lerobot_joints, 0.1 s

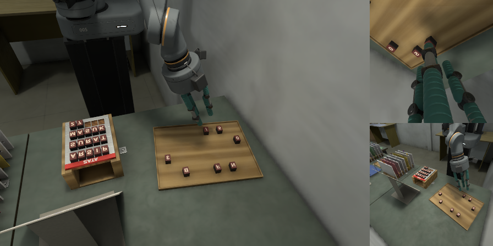R joints 9 -39 43 109 48 24 -15, 548 272 86, 7 38 -92, -16 -91 -39, 39. Torso joints 764. Camera 1000 28 562, -65 27 -71, 34 94 5
{"j1.pos": 8.6, "j2.pos": -39.0, "j3.pos": 42.8, "j4.pos": 109.2, "j5.pos": 48.0, "j6.pos": 24.3, "j7.pos": -15.5, "grip.pos": 30, "t1.pos": 764.1}

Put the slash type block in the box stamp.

{"j1.pos": 7.9, "j2.pos": -40.9, "j3.pos": 47.8, "j4.pos": 105.2, "j5.pos": 53.4, "j6.pos": 21.7, "j7.pos": -16.5, "grip.pos": 30, "t1.pos": 764.1}
